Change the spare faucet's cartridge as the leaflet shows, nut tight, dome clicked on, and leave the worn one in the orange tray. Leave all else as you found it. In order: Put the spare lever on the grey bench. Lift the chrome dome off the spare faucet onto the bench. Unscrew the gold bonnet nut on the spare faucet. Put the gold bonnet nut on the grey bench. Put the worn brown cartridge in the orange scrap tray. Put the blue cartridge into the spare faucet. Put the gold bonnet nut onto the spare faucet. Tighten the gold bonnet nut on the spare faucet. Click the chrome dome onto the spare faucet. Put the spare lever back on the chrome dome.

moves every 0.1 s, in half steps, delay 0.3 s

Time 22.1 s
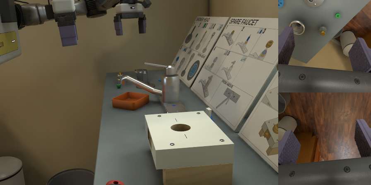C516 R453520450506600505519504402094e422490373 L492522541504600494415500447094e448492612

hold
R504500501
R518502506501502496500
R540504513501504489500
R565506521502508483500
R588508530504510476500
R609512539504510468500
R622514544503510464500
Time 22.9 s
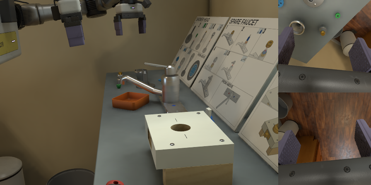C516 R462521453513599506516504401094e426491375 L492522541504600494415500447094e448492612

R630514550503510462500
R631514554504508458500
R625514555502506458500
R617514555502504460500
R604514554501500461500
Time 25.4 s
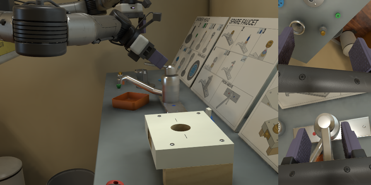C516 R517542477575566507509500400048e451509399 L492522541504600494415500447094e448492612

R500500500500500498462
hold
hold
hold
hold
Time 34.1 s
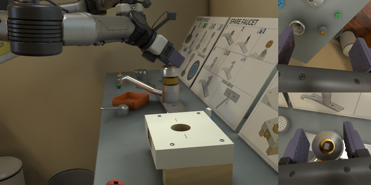C516 R528538479571563531540500408052e450507396 L492522541504600494415500447094e448492612

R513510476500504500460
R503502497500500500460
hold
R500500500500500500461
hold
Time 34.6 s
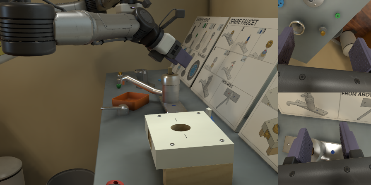C516 R533540469573563528536500407044e447508393 L492522541504600494415500447094e448492612

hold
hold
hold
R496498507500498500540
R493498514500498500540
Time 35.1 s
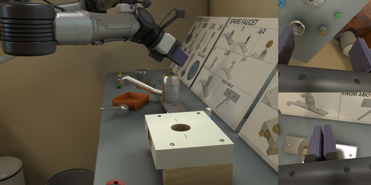C516 R533540470573563528536500407000e447507393 L492522541504600494415500447094e448492612

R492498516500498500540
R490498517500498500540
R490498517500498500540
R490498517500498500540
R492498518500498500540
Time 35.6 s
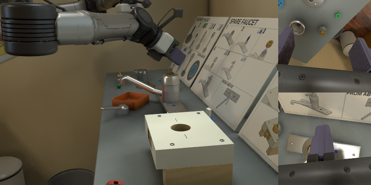C516 R531539473572563529538500407007e448508394 L492522541504600494415500447094e448492612

R492498518500498500540
R490502517500498500540
R489508515500498500535
R493516512
R496524509
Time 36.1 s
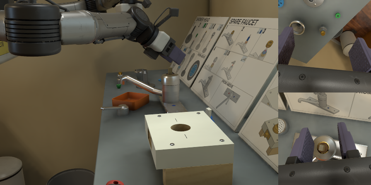C516 R529539478572563531539500408052e449508396 L492522541504600494415500447094e448492612

R499530504
R500532500
R500532500e498510499
R500530500
R500530500
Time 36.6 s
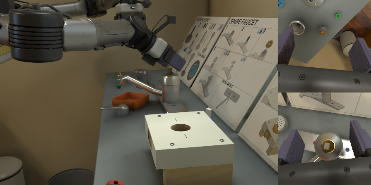C516 R528545479571563531540500408078e450512397 L492522541504600494415500447094e448492612

R500530500
R500522500
R500514500
R500508500
hold
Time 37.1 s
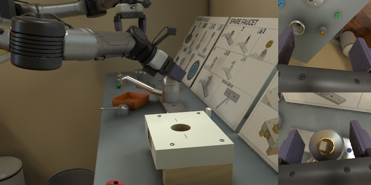C516 R528553479572563531540500408078e449515397 L492522541504600494415500447094e448492612

hold
R500500500500498500460
R500500500500498500460
R500500500500500500460
R500498500500500500460
